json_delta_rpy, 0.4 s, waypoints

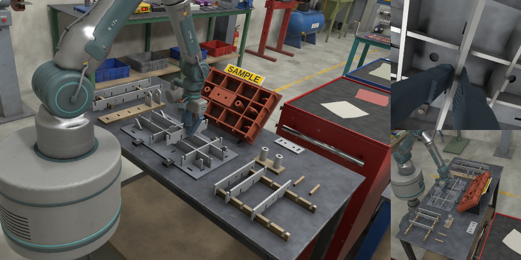R 449 -173 64, 0 0 -100, 26 97 0, 6. Base. Camera -545 -656 692, 80 36 -49, 47 -88 12

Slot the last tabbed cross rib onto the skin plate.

{"arm": {"position": {"x": -0.7, "y": 0.3, "z": -7.3}, "rotation": {"roll": -0.2, "pitch": 0.0, "yaw": 0.4}, "grip": 0.00}, "base": {"forward": -0.1, "left": -0.4, "turn_left": 0.0}}
